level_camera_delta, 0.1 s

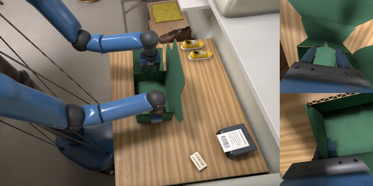R 38 839 305, 0 100 0, -8 0 100, 15. L 21 766 544, 1 100 0, 100 -1 6, 64. Base. Camera 868, -4 88 48, 100 4 0

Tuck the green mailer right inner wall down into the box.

R500511500500500501497 L501507501500500501501 B500500500
